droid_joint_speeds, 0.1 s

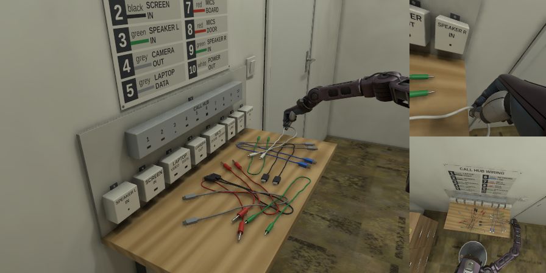R joints 91 42 -114 52 107 -31 29, 683 -302 894, 9 33 -94, 97 -26 0, 0, tips 12 37 104, 14 44 105, 5 38 53, -9 36 47, -19 35 43. Torso joints 625. Base. Camera -29 822 1422, 69 -61 -40, -68 -73 -5

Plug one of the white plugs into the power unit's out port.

[0.00, 0.00, 0.00, 0.00, 0.00, 0.00, 0.00, 1.00, -0.010, -0.169, 0.050, -0.025, 0.168, 0.054, 0.000, -0.002, 0.025, 0.000, -0.010, 0.019, 0.000, -0.007, 0.021, 0.000, 0.000, 0.000, 0.00]
